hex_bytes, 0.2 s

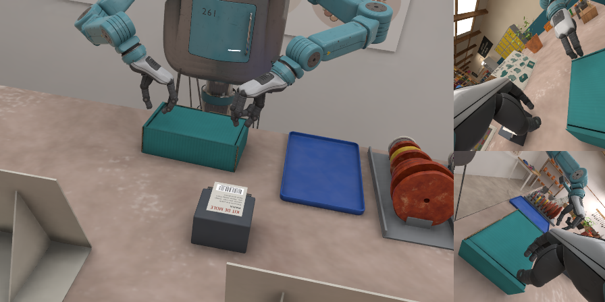R -111 619 1285, 2 100 -1, 98 -2 -21, 30, tips 15 24 124, 21 69 126, 4 69 125. L 106 581 1164, -18 98 -11, 82 21 53, 10, tips 16 -28 123, 16 -63 124, 6 -44 73. Base. Camera 747, 6 50 87, 99 -12 0

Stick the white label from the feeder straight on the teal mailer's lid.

800800800800800800AFF8008008008008008008008008006D27A585498278E75DDA87F483C8177EF7B18138017FD80D800800800
